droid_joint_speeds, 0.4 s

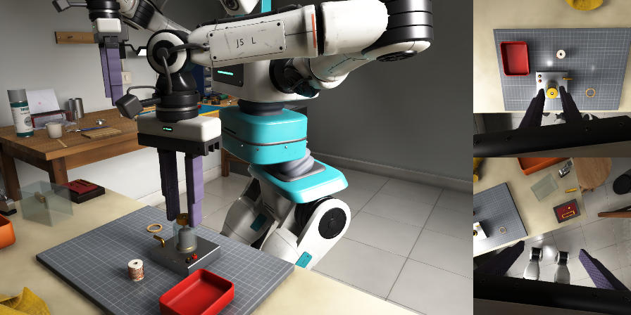R joints 119 6 -92 74 118 -98 70, 440 20 249, 0 0 -100, 0 -100 0, 128. L joints -38 110 38 114 104 -83 -109, 388 373 93, 0 0 -100, 58 -82 0, 34. Torso joints 241. Base. Camera 527 885 364, -40 -86 -31, -91 42 -1

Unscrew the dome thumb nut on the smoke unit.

[0.00, 0.00, 0.00, 0.00, 0.00, 0.00, 0.00, 0.00, 0.02, -0.03, -0.01, 0.02, -0.02, 0.00, -0.12, 1.00, 0.000, 0.000, 0.000, 0.000]
